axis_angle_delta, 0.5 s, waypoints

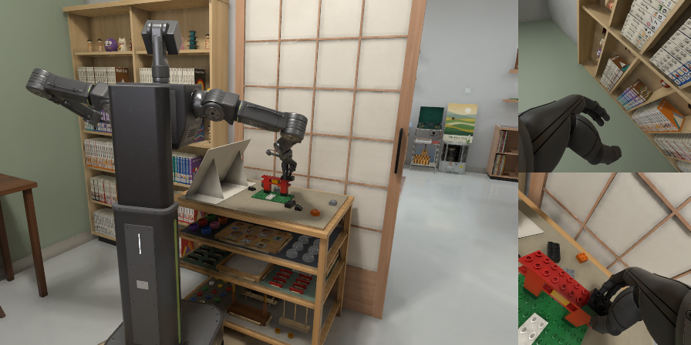R 495 -442 126, 0 1 -100, 96 -27 0, 33, tips 12 16 104, 20 62 106, 5 62 105, -9 35 47, -18 35 43. L 440 600 346, 54 45 -71, -54 -45 -71, 41, tips 13 -12 104, 20 -66 105, 5 -66 105, -8 -33 55, -18 -33 50. Base. Camera -1158 -622 578, 95 19 -25, 20 -98 3

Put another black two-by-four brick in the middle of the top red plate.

right position: -1.4 -0.5 4.7; rotation: 0.00 0.01 1.00 9.8; gripper: 4.1; thumb: 0.1 -0.4 0.0; index: 0.0 0.5 0.0; middle: 0.0 0.5 0.0; ring: 0.1 -0.2 0.7; little: 0.0 -0.1 0.4
left position: 0.0 0.0 0.0; gripper: 4.1; thumb: 0.0 0.0 0.0; little: 0.1 0.0 0.0
base: 0.0 0.0 0.0
